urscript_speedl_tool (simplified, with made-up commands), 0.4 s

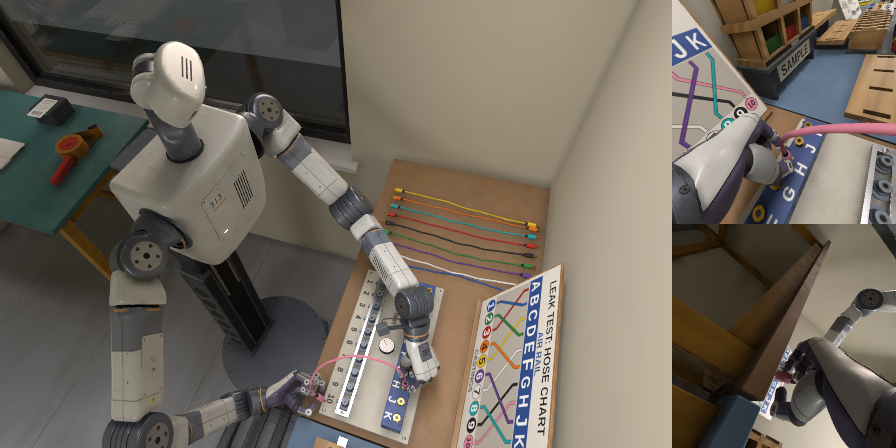R -133 1179 299, 91 -1 -41, 41 0 91, 15, tips 17 26 106, 17 68 108, 6 44 74, -10 40 66, -21 39 60. L 82 1141 323, -34 92 -20, -51 0 86, 1, tips 16 -36 124, 16 -58 126, 7 -45 63, -10 -43 56, -22 -42 51. Base. Camera 1203, -7 81 58, 100 8 0

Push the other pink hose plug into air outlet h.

right: speedl(in_tool([-0.006, 0.003, 0.001, 0.00, 0.00, 0.00]), a=5)
right: rq_move(214)
right: set_thumb([0.000, 0.000, 0.000])
right: set_index([0.000, 0.000, 0.000])
right: set_middle([0.000, 0.000, 0.000])
right: set_ring([0.000, 0.000, 0.000])
right: set_little([0.000, 0.000, 0.000])
left: speedl(in_tool([0.000, 0.000, 0.000, 0.00, 0.00, 0.00]), a=5)
left: rq_move(255)
left: set_thumb([0.000, 0.000, 0.000])
left: set_index([0.000, 0.000, 0.000])
left: set_middle([0.000, 0.000, 0.000])
left: set_ring([0.000, 0.000, 0.000])
left: set_little([0.000, 0.000, 0.000])
set_base([0.000, 0.000, 0.000])
